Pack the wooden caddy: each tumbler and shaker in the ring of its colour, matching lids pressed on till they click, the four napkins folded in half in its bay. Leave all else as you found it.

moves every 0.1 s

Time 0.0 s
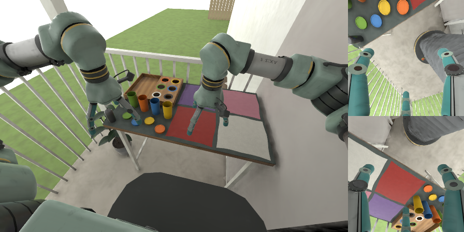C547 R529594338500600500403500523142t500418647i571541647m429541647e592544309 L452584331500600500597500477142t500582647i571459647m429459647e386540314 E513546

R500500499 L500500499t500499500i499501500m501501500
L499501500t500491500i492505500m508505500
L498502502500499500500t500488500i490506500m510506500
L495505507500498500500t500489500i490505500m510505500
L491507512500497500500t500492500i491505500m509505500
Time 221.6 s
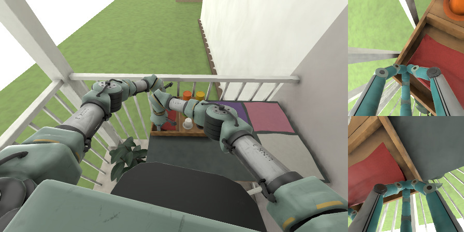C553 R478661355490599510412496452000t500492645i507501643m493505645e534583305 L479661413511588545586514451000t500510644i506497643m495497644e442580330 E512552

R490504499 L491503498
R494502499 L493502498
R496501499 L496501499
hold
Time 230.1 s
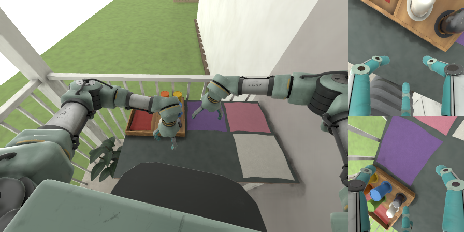C552 R545632366501594534497534406140t500422647i567539647m433539647e596552309 L495648331494600500553503585081t500549647i542476647m458476647e427576332 E512552

B507465501
B504478500
hold
hold
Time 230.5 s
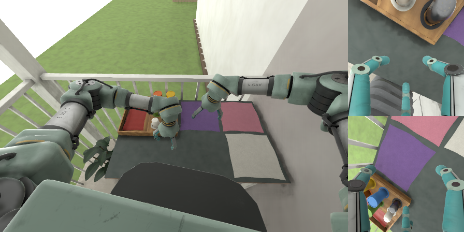C552 R541632363501594534495534406140t500422647i567539647m433539647e594553305 L491649329494600500554503584081t500549647i542476647m458476647e425577330 E511552

hold
hold
hold
hold
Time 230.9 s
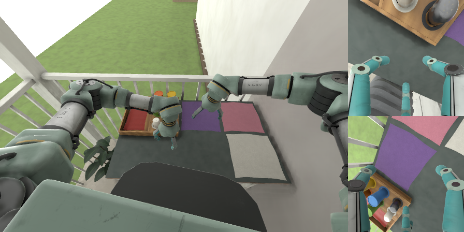C552 R544632362502594534492534406140t500422647i567539647m433539647e595552303 L493648330494600500556503582081t500549647i542476647m458476647e427576334 E512552

hold
hold
hold
hold
hold
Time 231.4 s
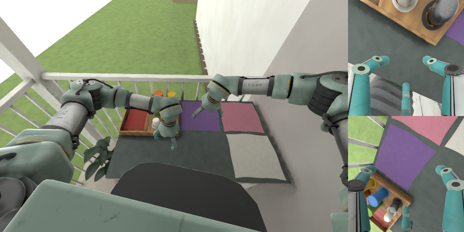C552 R544632362503594534493534406140t500422647i567539647m433539647e595552303 L493648330495600500556503582081t500549647i542476647m458476647e428576334 E512552

R500503500
R500507501
R500515504
R500522506
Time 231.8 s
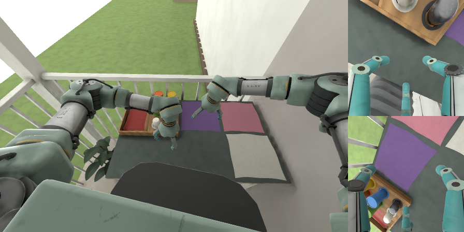C552 R544634363503594534493534406140t500422647i567539647m433539647e594554303 L493648330494600500556503582081t500549647i542476647m458476647e427576334 E512552

R500532509
R500538511
R500544512
R499545513
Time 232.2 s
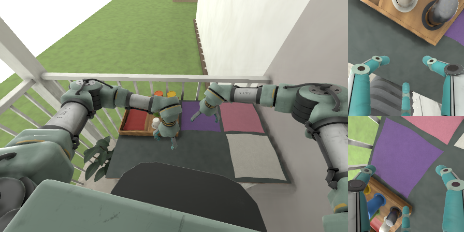C552 R544646367503594533492534406140t500422647i567539647m433539647e591563304 L493648330494600500556503582081t500549647i542476647m458476647e427576334 E512552

R499546512
R500544510
R500539507
R500532505
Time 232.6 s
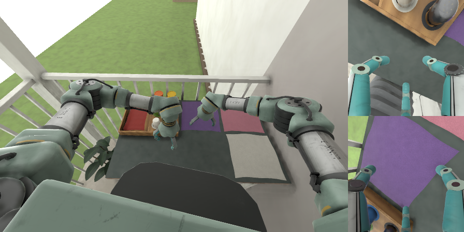C552 R544661371502594533493533406140t500422647i567539647m433539647e584574305 L493648330494600500556503582081t500549647i542476647m458476647e427576334 E512552

R500523503
R500515501
R500508500
hold
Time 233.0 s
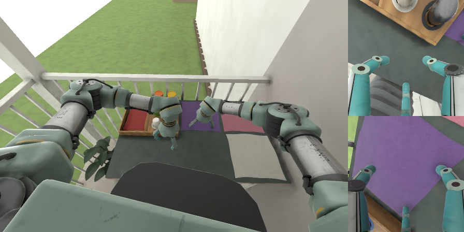C552 R544668372502594534493534406140t500422647i567539647m433539647e582579304 L493648330494600500556503582081t500549647i542476647m458476647e427576334 E512552

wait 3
R500500499
R500501499
hold
R500501499
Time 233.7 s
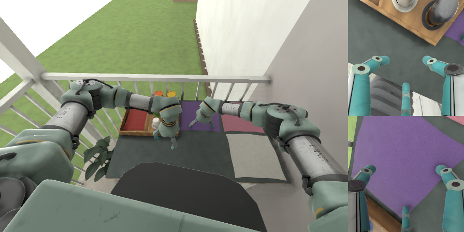C552 R544669372502594534493534406140t500422647i567539647m433539647e581580304 L493648330494600500556503582081t500549647i542476647m458476647e427576334 E512552

R500501499
R500502499
R500501498
R500501496
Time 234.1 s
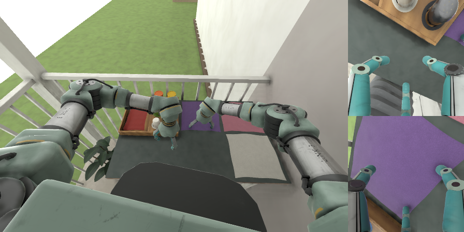C552 R544669372502594534493534406140t500422647i567539647m433539647e581580304 L493648330494600500556503582081t500549647i542476647m458476647e427576334 E512552

R500501493
R500501490
R500501486499500500500
R500502483
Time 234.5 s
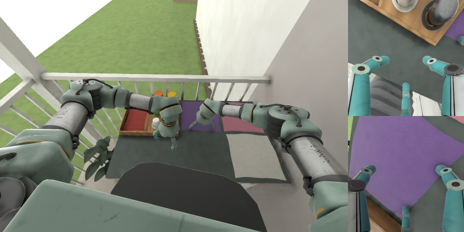C552 R544669369503594534493534406140t500422647i568538647m433539647e583580303 L493648330494600500556503582081t500549647i542476647m458476647e427576334 E512552

R499502481498500500500
R499502479498500500500i500501500
R499502479498500500500
R499502479498500500500i500502500m500502500
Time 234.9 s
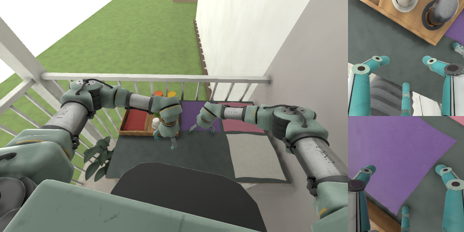C552 R543670363502595532493532406140t500422647i568538647m432537647e586579302 L493648330495600500556503582081t500549647i542476647m458476647e427576334 E512552

R499502479
R500502480498500500500i499502500m500503500
R500502482i499502500
R499502485
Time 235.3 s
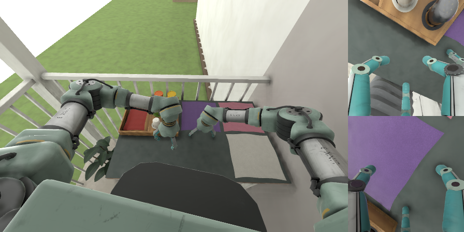C552 R543670358502595530493530405140t500422647i568538647m432538647e589579301 L493648330494600500556503582081t500549647i542476647m458476647e427576334 E512552

R499502488
R500502492i499502500m501502500
R500502495
hold
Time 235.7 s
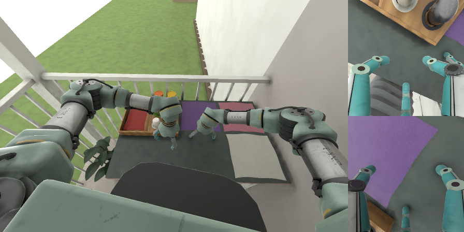C552 R543670354502595530493530405140t500422647i568539647m432539647e590579301 L493648330494600500556503582081t500549647i542476647m458476647e427576334 E512552

hold
hold
R500499498t500508500i493497500m508497500
R500497498t500512500i490495500m511495500
R500492499500500500500t500511500i490494500m510494500
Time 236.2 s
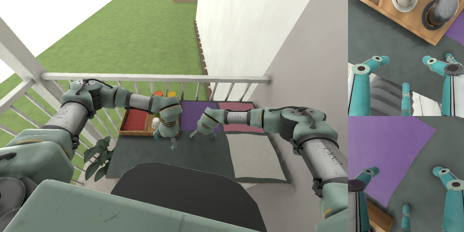C552 R543669354502596529493530405123t500431647i560535647m440535647e591579300 L493648330494600500556503582081t500549647i542476647m458476647e427576334 E512552

R500488500500501500500t500507500i491494500m509494500
R499488500498505501500t500505500i491494500m510494500
R499491501497510502500t500504500i490494500m510494500
R498494501495514503500t500505500i490495500m510494500
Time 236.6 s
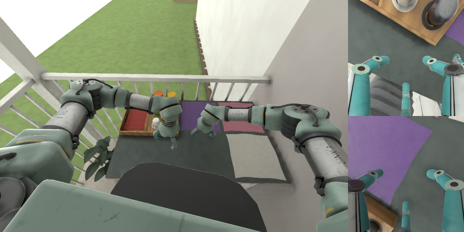C552 R542666354503596527485527405101t500438647i549528647m451528647e591577301 L493648330494600500556503582081t500549647i542476647m458476647e427576334 E512552

R499497501495516503500t500507500i492495500m504498500
R499498501494517503500t500508500i496498500m504498500
R499499501494518503500t500509500i497498500m503498500
R499499501494518504500t500498500m502499500
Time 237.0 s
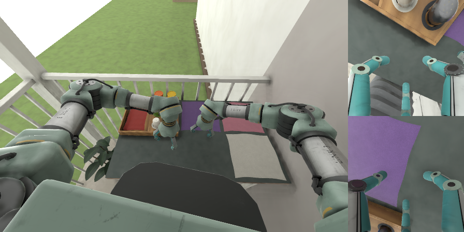C552 R542665355504598519465520408087t500447647i544525647m456525647e589577302 L493648330494600500556503582081t500549647i542476647m458476647e427576334 E512552

R499500502495518504500t500501499i492496499m507496499
R499501501494518503500i499500500m501499500
R499501501494518503500t500505500
R499502501494518503500t500505500
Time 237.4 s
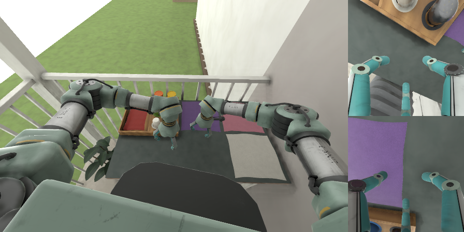C552 R542665355503599512445511417083t500448647i541524647m458524647e586579303 L493648330494600500556503582081t500549647i542476647m458476647e427576334 E512552

R499502501495519504500
R499503501495518503500
R500503501494518503500
R499505501494518502500
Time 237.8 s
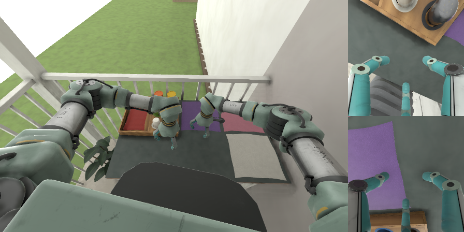C552 R542667356501600504428504431082t500451646i542524647m458524647e583581303 L493648330494600500556503582081t500549647i542476647m458476647e427576334 E512552

R499507500494518501500
R499509500495518500500
R500510500495518500500
R500510500495515500500
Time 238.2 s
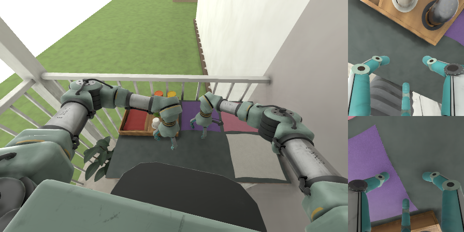C552 R541670356500600498415499448082t500451646i542524647m458524647e579583304 L493648330494600500556503582081t500549647i542476647m458476647e427576334 E512552

R500508499496512500500
R500506499497509500500
R500504499499506500500
hold
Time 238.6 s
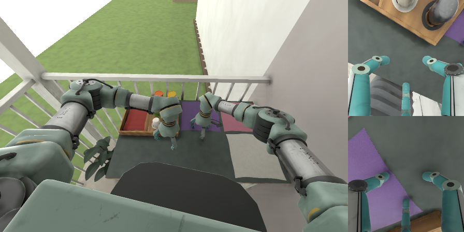C552 R541672356500600494410497457082t500451646i542524647m458524647e575585304 L493648330494600500556503582081t500549647i542476647m458476647e427576334 E512552

R500501499500501500500
hold
R500500499
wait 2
R500501499
R500502499
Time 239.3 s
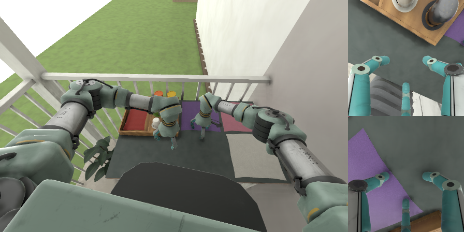C552 R541672356500600494409497458082t500451646i542524647m458524647e575586304 L493648330494600500556503582081t500549647i542476647m458476647e427576334 E512552

R500504499
R500505499
R501504498
hold
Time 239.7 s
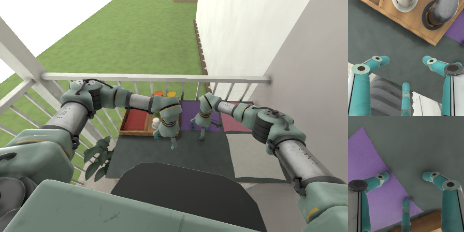C552 R541673357499600495411497454081t500451646i542524647m459524646e576586306 L493648329495600500553503585081t500549647i542476647m458476647e428576330 E512552

R501503498
Rm499501501
Rm498501501
Rm500500501
Rt500506500i493496499m507495500
R501503499t500511499i486492498m514491498
Rt500516498i481489496m519488496
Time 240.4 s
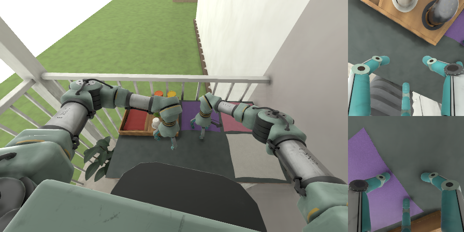C552 R541672357499600495410497458077t500453646i539523646m459524646e575586304 L493648330494600500556503582081t500549647i542476647m458476647e427576334 E512552

R501503499t500515497i484490496m519488495
R499503498t500513498i490494498m512493498
R498502499t500496502i510506503m490506503
Rt500491503
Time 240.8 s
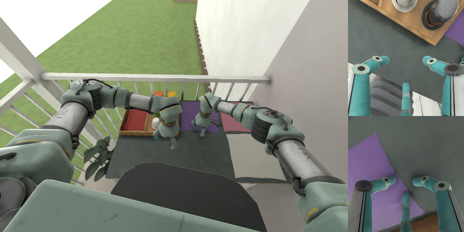C552 R542673357500600495409498458039t500467644i522513643m479512643e574586304 L493648330494600500556503582081t500549647i542476647m458476647e427576334 E512552

R498502499t500492503i510506503m489506503
R500503501t500493502i504502501m494504502
Rt500497501i499499500m499501501
R501503502m497502502
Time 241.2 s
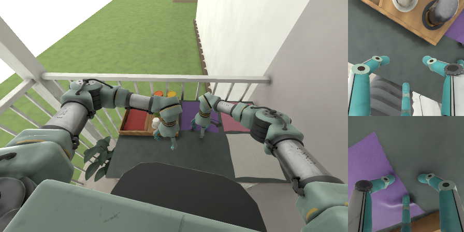C552 R541673358500600494411498455057t500464646i533519647m470518645e575586307 L493648329494600500553503585081t500549647i542476647m458476647e428576331 E512552

Rt500500501i497498500m499500501
Rt500503500i494497499m503497500
R500503501t500509498i488493496m510492497
R500502502t500514496i483490494m516489494
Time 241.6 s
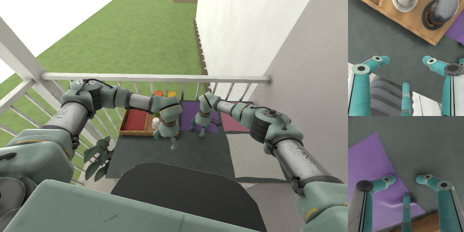C552 R541673359500600495411498455049t500466646i527516646m473517645e574586307 L493648329494600500553503585081t500549647i542476647m458476647e428576330 E512552

Rt500513497i486492495m515490495
R499502500t500511498i490494497m510493497
Rt500495503i508505505m491505505
R500502500t500491504
